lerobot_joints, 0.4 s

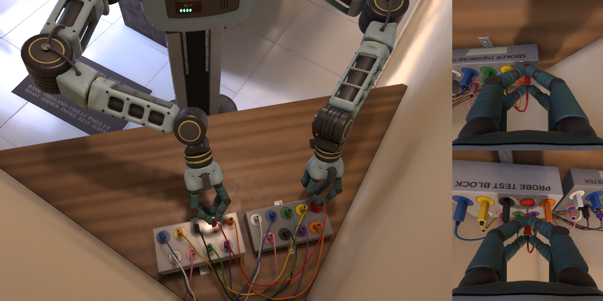R joints 94 30 -103 94 -130 60 164, 636 -81 143, 69 6 -72, -8 100 1, 0, tips 19 -6 132, 19 6 133, -19 9 131, -19 -9 131. L joints 94 41 -106 86 -108 56 138, 634 205 91, 47 -3 -88, 8 100 1, 0, tips 19 3 132, 19 -8 132, -19 -8 131, -19 8 131. Torso joints 741. Base. Camera 819 -126 906, -40 13 -91, 22 98 5
{"right_j1.pos": 93.9, "right_j2.pos": 30.1, "right_j3.pos": -102.7, "right_j4.pos": 94.0, "right_j5.pos": -130.0, "right_j6.pos": 60.2, "right_j7.pos": 164.4, "right_grip.pos": 0, "right_thumb_x.pos": 18.5, "right_thumb_y.pos": -5.7, "right_thumb_z.pos": 132.0, "right_index_x.pos": 18.6, "right_index_y.pos": 6.2, "right_index_z.pos": 132.7, "right_middle_x.pos": -18.6, "right_middle_y.pos": 9.2, "right_middle_z.pos": 130.8, "right_ring_x.pos": -18.6, "right_ring_y.pos": -9.0, "right_ring_z.pos": 131.0, "left_j1.pos": 93.9, "left_j2.pos": 41.3, "left_j3.pos": -106.2, "left_j4.pos": 86.2, "left_j5.pos": -107.8, "left_j6.pos": 56.3, "left_j7.pos": 138.3, "left_grip.pos": 0, "left_thumb_x.pos": 18.6, "left_thumb_y.pos": 2.9, "left_thumb_z.pos": 132.0, "left_index_x.pos": 18.6, "left_index_y.pos": -7.8, "left_index_z.pos": 132.4, "left_middle_x.pos": -18.6, "left_middle_y.pos": -8.2, "left_middle_z.pos": 131.0, "left_ring_x.pos": -18.6, "left_ring_y.pos": 8.1, "left_ring_z.pos": 130.9, "t1.pos": 740.6, "forward.pos": 0.0, "left.pos": 0.0, "turn_left.pos": 0.0}

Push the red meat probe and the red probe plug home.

{"right_j1.pos": 94.2, "right_j2.pos": 30.1, "right_j3.pos": -102.4, "right_j4.pos": 94.1, "right_j5.pos": -129.7, "right_j6.pos": 60.5, "right_j7.pos": 164.2, "right_grip.pos": 0, "right_thumb_x.pos": 18.5, "right_thumb_y.pos": 15.9, "right_thumb_z.pos": 119.4, "right_index_x.pos": 18.6, "right_index_y.pos": -27.3, "right_index_z.pos": 110.3, "right_middle_x.pos": -18.6, "right_middle_y.pos": -20.5, "right_middle_z.pos": 112.7, "right_ring_x.pos": -18.6, "right_ring_y.pos": 20.6, "right_ring_z.pos": 112.9, "left_j1.pos": 93.9, "left_j2.pos": 41.3, "left_j3.pos": -106.2, "left_j4.pos": 86.3, "left_j5.pos": -107.9, "left_j6.pos": 56.3, "left_j7.pos": 138.4, "left_grip.pos": 0, "left_thumb_x.pos": 18.6, "left_thumb_y.pos": -19.8, "left_thumb_z.pos": 118.8, "left_index_x.pos": 18.6, "left_index_y.pos": 24.2, "left_index_z.pos": 111.4, "left_middle_x.pos": -18.6, "left_middle_y.pos": 20.8, "left_middle_z.pos": 113.0, "left_ring_x.pos": -18.6, "left_ring_y.pos": -20.9, "left_ring_z.pos": 112.9, "t1.pos": 740.7, "forward.pos": 0.2, "left.pos": 0.0, "turn_left.pos": 0.0}
